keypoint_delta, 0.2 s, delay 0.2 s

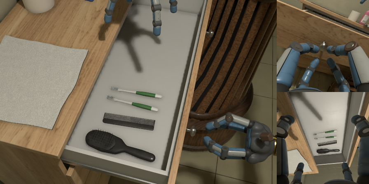R 4 569 715, -6 98 -21, 38 -17 -91, 195, tips 0 -110 179, 109 0 179, 0 109 179, -109 0 179. L 207 785 407, -95 14 27, -1 -90 44, 38, tips 0 28 175, 29 1 176, 0 -29 176, -29 1 175. Camera 837, -1 81 59, 100 1 0

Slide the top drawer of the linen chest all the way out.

R501500500499500499500500500 L549500486499462519500536482t500522503i521499503m500480503r480499503
